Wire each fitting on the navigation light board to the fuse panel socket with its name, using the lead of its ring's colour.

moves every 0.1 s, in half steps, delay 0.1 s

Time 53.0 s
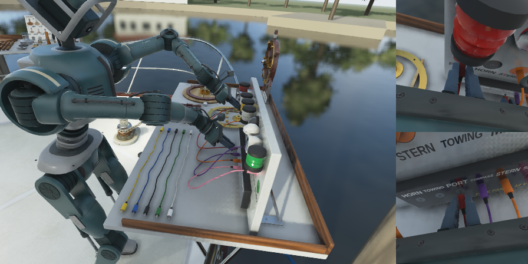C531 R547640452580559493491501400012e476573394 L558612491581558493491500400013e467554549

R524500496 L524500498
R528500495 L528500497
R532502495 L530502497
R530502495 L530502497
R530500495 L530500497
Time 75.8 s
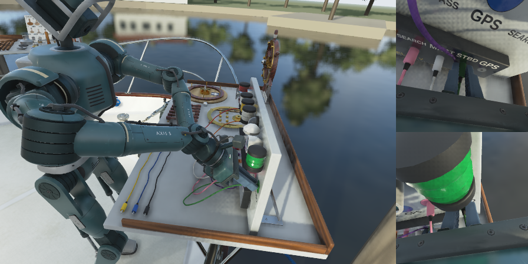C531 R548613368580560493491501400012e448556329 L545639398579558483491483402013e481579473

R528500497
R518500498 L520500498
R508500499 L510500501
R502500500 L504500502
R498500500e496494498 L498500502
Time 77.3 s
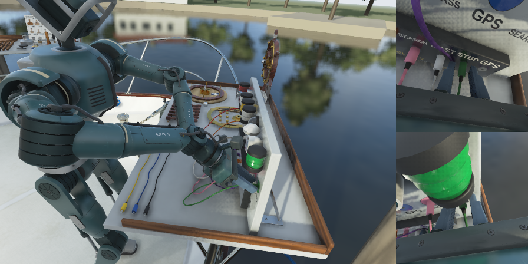C531 R548613368581558493491501400027e447555328 L545640399580557482490483402027e481579475

R478494502 L470496503
R456486504 L438490506
R431478509 L402484507e507472511
R415474510 L379482512e505468510
R410474509 L373482514
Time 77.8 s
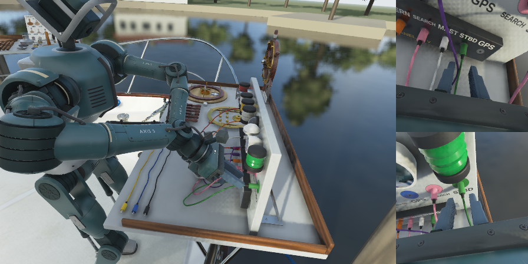C531 R534609370581558493491501400027e438554322 L526637400580557482490483402027e483573478

R412474508500502500500 L379482520500496500500
R412480506500508500500 L391486533502490502500
R425488497500520500500 L419486558504480502500
R443500487500534502500 L459490594504466500500
R456510480500544502500 L489494620506456499500e512498537
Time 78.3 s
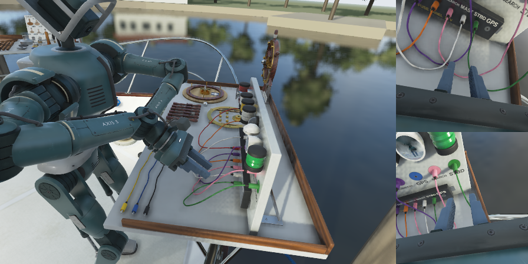C531 R513605369580558483478501403027e430555317 L502633413582557494504484401027e483571480

R460516480498548502500 L498498629506450501500e512498543
R458520482498550500500 L496498627506450503500e508488537
R456522484500550500500 L492500625506450503500e505472532
R453522488500550500500e558494539 L490498628506448503500e501452528
R449524491500552502500 L486500628506446503500e498444520
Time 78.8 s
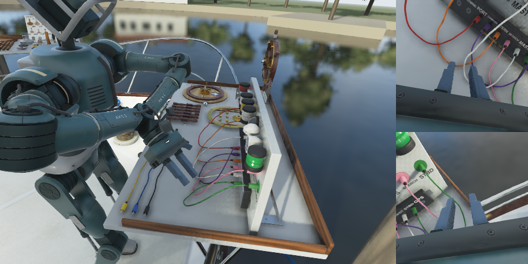C531 R502610365564558450438501422027e443553325 L500633446575558532546489412027e485565490

R447528495498552502500 L482500624506446503500e496442520
R444532501500554502500e559506551 L475502621507444505500e494444519
R441534510500554500500e560496561 L471504619507442505500e495458529
R437538516500556500500e559494567 L469506614505442506500e498484542
R436544522500556502500e555502569 L466508602505444506500
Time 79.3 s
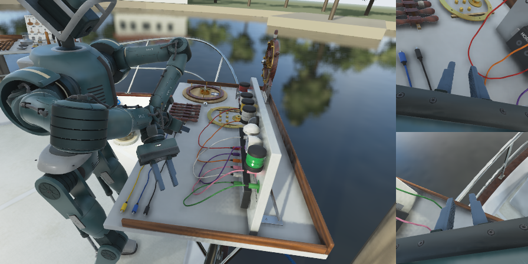C531 R486618366533558426408501460027e458553339 L493633477548559565583494444027e484554497

R435550530500556502500e553508573 L461510594503444506500
R435564536500554500500e549516576 L460518582503444506500
R440578542500550500500e548520584 L462526570503448506500
R453578537500540500500e539526573 L471530549503460506500
R472566523502524500500e522532540 L482526526500478504500
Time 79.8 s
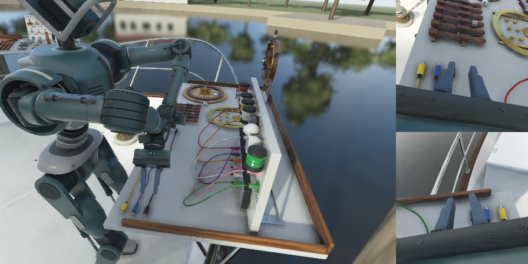C531 R471635375497558419400500504027e471558360 L483638497511559580599499487027e485559511

R487544507502510500500e509528515 L491520509500492502500
R498518500
hold
L500500500500500500500
R500500500
R500510498500502500500 L500510500
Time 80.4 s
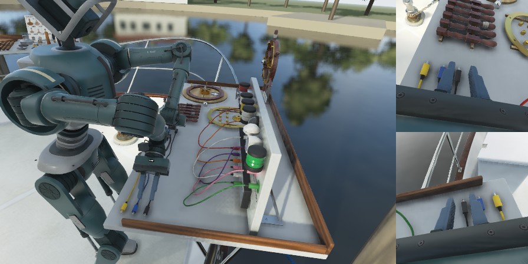C531 R469641376493559419400500509027e472561362 L482641498508559581600500491027e485561512

R502526496500506500500 L500526504
R503538494500508500500 L501538506500502500500
R503538494500506500500 L501540506
R501534494500504500500 L498534502500502500500
R500528498 L498528502
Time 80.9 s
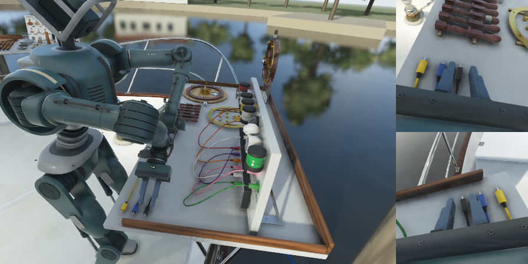C531 R470649375489558420401500514027e472568362 L482649499508559581599500490027e485567511

R500520500 L500520500
R500514500 L500514500
R500508500 L500508500
hold
hold
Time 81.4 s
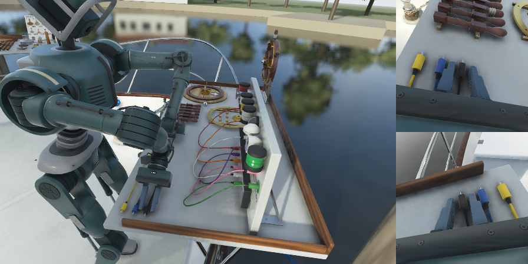C531 R470653375489558419401501514027e473570363 L482652499509558581599500489027e486570510

R500504500502500502473 L500504500498500500473
hold
hold
hold
hold
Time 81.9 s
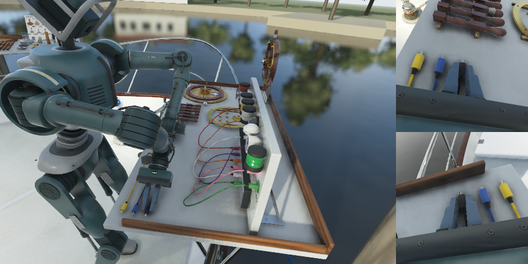C531 R470653375489558420401501514013e473570363 L483652499509559580599499489013e486570510

L498504500500500502500
R496494500 L498490500
R496476500500500500500 L500468502
R509458507498492498500 L512434503500508500500
R522450520497480494500 L527404507500520498500
R538454539499466492500 L543396510500532498500
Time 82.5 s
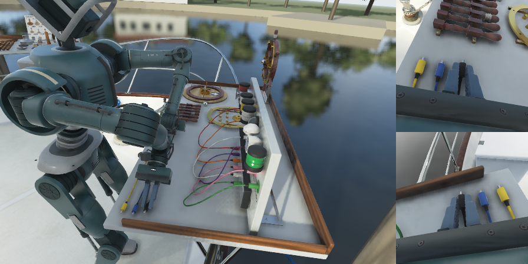C531 R471647376493558419401501510012e473565364 L484643500512559580599500485013e484560514

R552462557501454490500e509462553 L557406511500542500500e473412533
R561470574501446490500 L565420506502550500500
R563476586503444488500 L566432498502554500500
R559482595503446488500 L561444490500554500500
R558486603505446489500 L559452484500552500500
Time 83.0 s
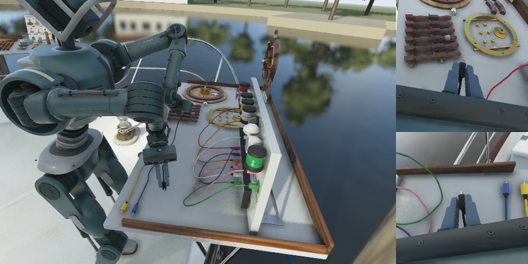C531 R485638394533558426406511467012e475557380 L499620501544559568584500446013e476541524

R555488611507446489500 L556460479500550498500
R551490616507448491500e498484564 L552464475500550498500e472482543
R545492618507450491500e496486563 L547468469500548500500e477506556
R542494621507452493500e493492555 L543472468500546500500e482526564
R538496623509452493500e496504545 L541474466500546500500e480534564
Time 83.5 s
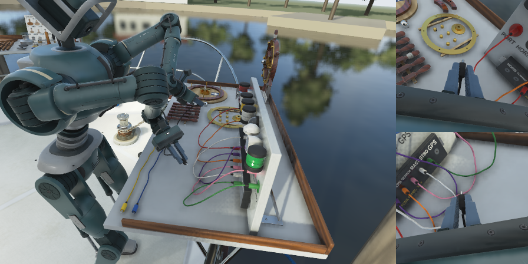C531 R498635424568557453433521429012e474554396 L513610495569558542552500414013e469539536

R534496625509452493500e500524526 L537476464500546498500e479522552
R528498628510452495500e505544512 L534478461500546498500e478516544
R526498626510454497500e507554505 L532480459500544500500e482524540
R526500626510454497500e506558501 L532484459500544500500
R528500628512454497500e501546512 L534488459500544500500
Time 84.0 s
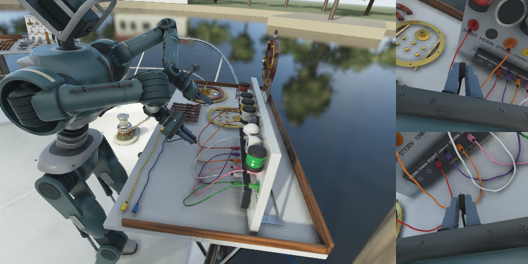C531 R506634458582556490469529409012e475565401 L523604485580558511513501401013e464545548

R548506602510462497500e499532514 L545500464500536500500
R581514552506476499500e503530494 L560516474498520500500
R612522511e504544476 L575532483498510500500
R626528490e502546480 L579540488
R613524485e500532498 L570534493
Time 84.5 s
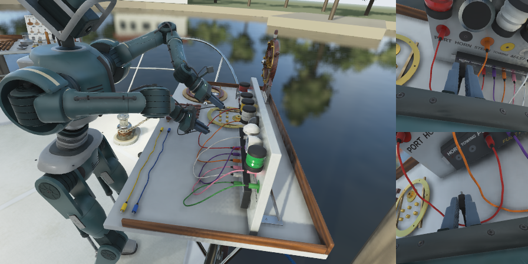C531 R525637476583555513491534406012e475575401 L538608477581558492490500400013e468548545

R583516486500500500500e498518504 L548524495
R549510489e498512502 L528512497
Re500506502
R504504496 L502502500
hold
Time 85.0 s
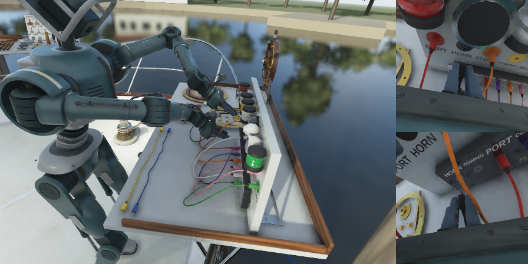C531 R540640474583555513492535407012e475578401 L547612477581558492490500400013e471551542

hold
hold
hold
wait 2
R512502497 L512502499
R524502496 L524502498502500498500
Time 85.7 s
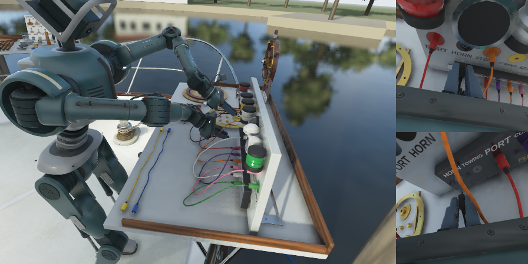C531 R541640473583555513491535407012e475578401 L548612477581558492491500400013e471551542

R528502497 L530502497
R526500498502500500500 L528500497
R524500498 L526500498
R522500498 L522500498
R522500498 L522500498
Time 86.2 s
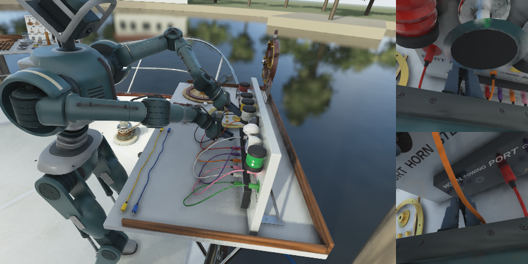C531 R548640473583555513491535407012e474580403 L555612476581558493490501400013e473552538

R524500498 L522500498
R524500496 L522500498
R528500495 L528500497
R532502495 L534500497
R530502495 L536500497
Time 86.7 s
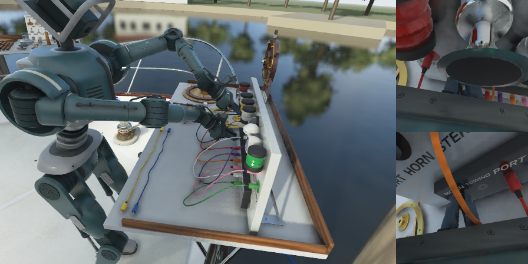C531 R551640473582556513491535407012e474581404 L558612476581559493491501400013e474552536

R530502495 L532500497
L528500497
R520502496 L518500498
R508500497 L508500499
R502500498 L500500500
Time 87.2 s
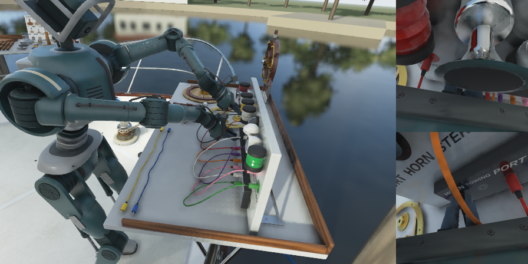C531 R551640473582556514492535407012e474581404 L558612476581559493491501400013e474552536

R498500498 L496500500e498496504
L496500500500500498500
R498500498
hold
hold
R498500498498500500514 L496500500500500500514
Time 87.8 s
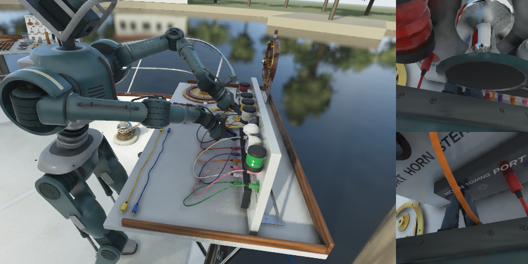C531 R551640473583555514492535407012e474580403 L558612476581558493491501400013e474551537

hold
hold
hold
hold
hold
R488498501 L492498501
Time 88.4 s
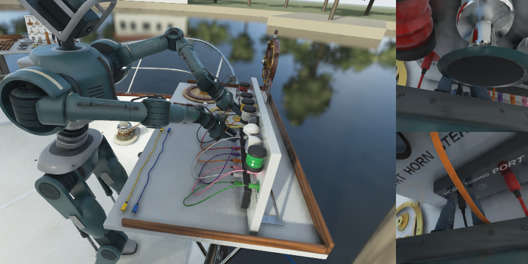C531 R551640473583555513492535407026e474580403 L558612476581558493491501400027e474551537

R466496503 L476492502
R434492506e504476484 L452484505
R399486512e504468484 L424476507
R377482514e505474485 L408472509
R367482515e502478498 L402472509
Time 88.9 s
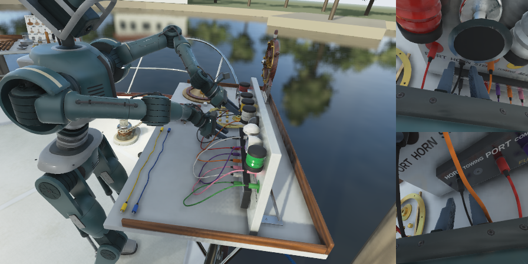C531 R534638474583555513492535407026e475575400 L546608477581558493491501400027e469548544

R379484498500506500500 L409476515500496502500
R397482474498514500500 L418478520500486500500
R421490435494526503500 L430494529500474500500
R452490398492538503500 L449502539500462500500
R470496374490546503500e507494463 L462512544500456502500
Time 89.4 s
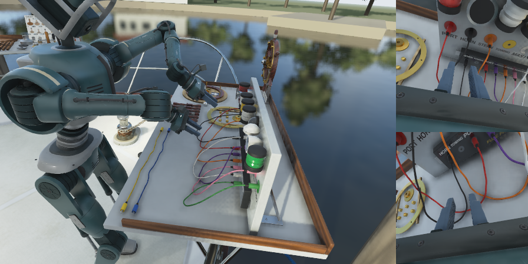C531 R507634466583555501480533408026e476572397 L524604482582557503504500400027e464545549

R473498368488548505500 L464518544500452502500e521496468
R469496370488548505500 L460520542500452502500
R464496371490548505500e501472464 L457520538502452500500
R455500370491550507500e498440478 L451524537502452502500
R452500374491550509500e493424493 L447524535500452502500
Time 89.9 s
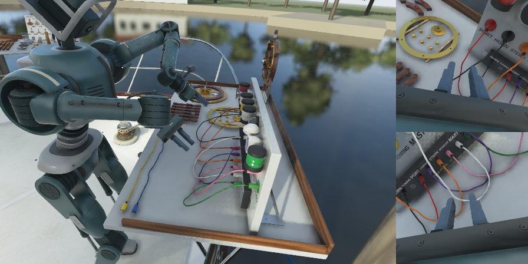C531 R499633432573557463442524422026e476565387 L513609493573558537545500411027e470546540

R444500381491552509500e491432493 L443526532500452500500
R439500383491552511500e491444487 L438530528500450500500e526510459
R433502386493554511500e493468469 L434532522500448502500e525496445
R425504391495556511500e495494448 L427536517500448502500e524492437
R418508397495556513500e495498448 L421544510500446500500e524496431
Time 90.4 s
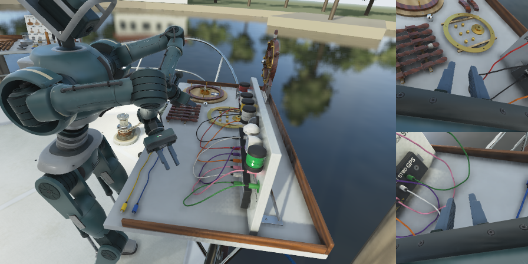C531 R484634401544558432412513455026e474554380 L496616500549558565580500440027e477548528

R415512406495558515500e491492451 L416552504500444500500e525498423
R414518418497556514500e491504449 L415562498500444500500e524508419
R417526432499554512500 L417578492500446500500e526540433
R435530452499542510500 L433580488498458500500e522562454
R463528475499526506500 L459568492498476502500
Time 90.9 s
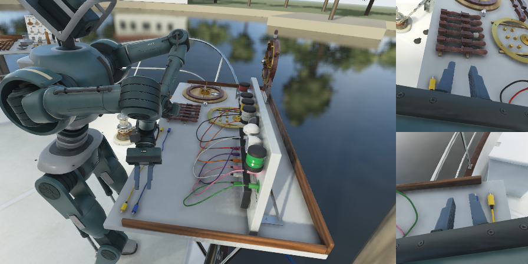C531 R462638379500559419400502501026e472557366 L475633500513558580599500484027e484555510

R485518491 L484544498498490502500
R494508499 L496520498
hold
L500500500
hold
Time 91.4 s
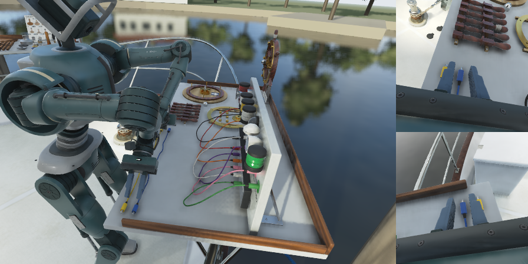C531 R459642377493559419400500509026e473559366 L471641499507559580600500491027e485560509

hold
hold
R502500502
hold
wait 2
R502516496 L502518502
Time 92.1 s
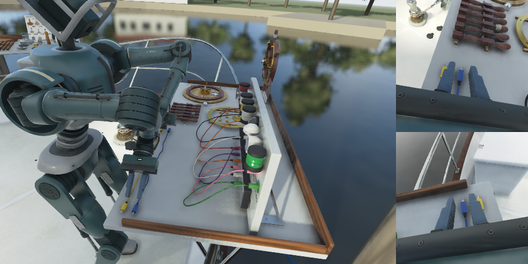C531 R459641377493559419400500509026e473559366 L471641499507559580600500491027e485560509

R505534493 L507534505
R505542491 L507542507
R503538494500498500500 L505538506
R502530498 L502530502
R502524500 L500524500
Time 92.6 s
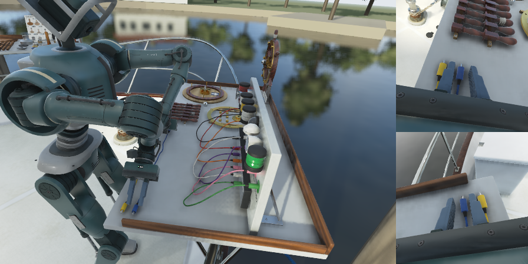C531 R460650375494558419400500508026e474566367 L473649500507559581600500491027e486567508

R500518500 L500518500
R500512500 L500512500
hold
hold
R500504500502500502473 L500504500500500500473
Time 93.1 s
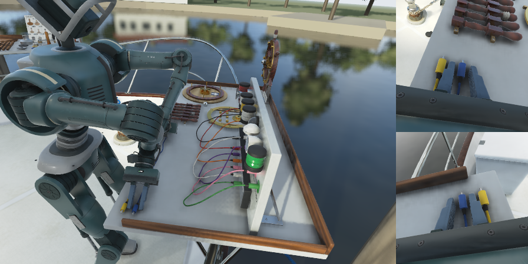C531 R460653375494558419400501508026e474568367 L473652500508559581600500491026e486568507

hold
hold
L496504500
hold
hold
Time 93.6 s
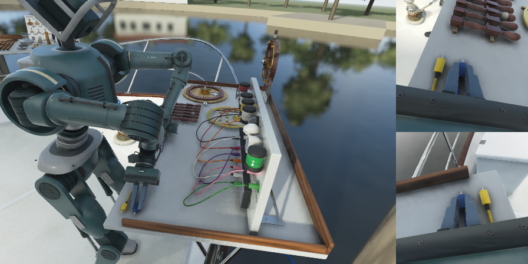C531 R461653375495558419400501507012e474567367 L473652500508558581600499490012e486568507

R494502499 L496500500
R496486498500500500500 L496480500
R500468498500498500500 L502454498498502502500
R515454493500488498500 L521420484500512500500
R531452485500476498500 L537400466500524500500
R546458481500464496500 L551402447502536500500e488420477
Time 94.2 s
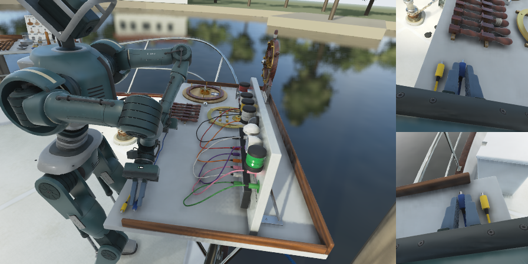C531 R463646374500559419400502501012e472560365 L476640498512559580599500485012e484557509

R555468483499458494500 L562416434502544500500e484428461
R559476488501452494500e490454499 L569430419500548498500e481432452
R560480494501450494500 L568442411500550498500e477434444
R558482502502450496500e487468489 L565450405500550500500e477446446
R555486509504452496500e485488467 L563456400500552500500e478462456
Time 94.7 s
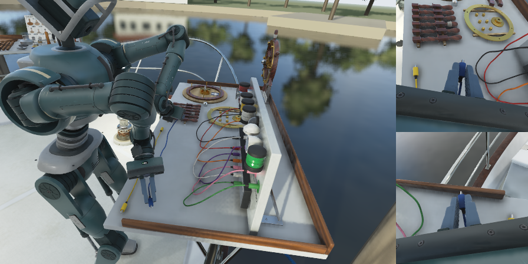C531 R478638371535558426408506461012e469549363 L492620478544558568584500446012e479539496

R552490515504450496500e481504452 L560460394500552500500
R548492521504450496500e481512446 L556464390500550498500
R545492528504452496500e479514444 L551468385498548498500
R543492532506452495500e474516442 L547472381498550500500e495502470
R537494535506452495500e470518443 L541474382500550500500e498508474
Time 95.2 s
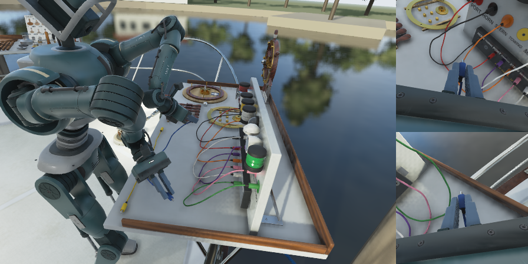C531 R491635377565558451434510426012e464551349 L507610449569558543552500415012e476535486

R534496539506452495500e468520443 L539476378500548500500e495506470
R528498543506452495500e464524443 L534480374498548500500e493506465
R524496544506452497500e462526443 L532482374498548500500e493508467
R522498544506454497500e458528444 L530486375498548498500e497514466
R530502541506456499500e459530448 L533492380498546498500e499520468
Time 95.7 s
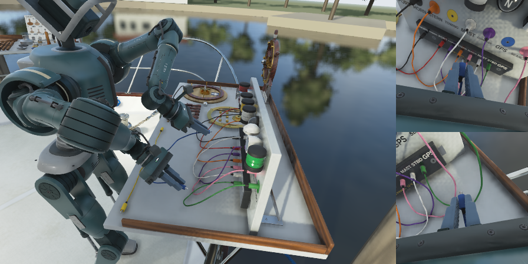C531 R498634388580558486472516405012e455557334 L517604417581558509511501401012e474537477

R561510524504468500500e466540461 L548510413498532500500
R597516507502482500500e482546476 L567528449500518500500
R620524493e499554494 L580538478e519558492
R623524488e517542512 L579540490
R597518489 L562534498e516552500
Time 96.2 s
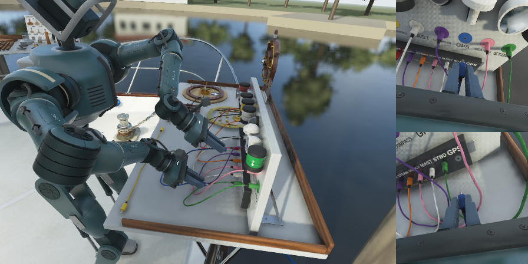C531 R520638391581558503491518402012e452568330 L533608400582558493491501400012e477549472

R566510492 L542522500e515546505
R532506497 L520512502
R510502501
L500502502
hold
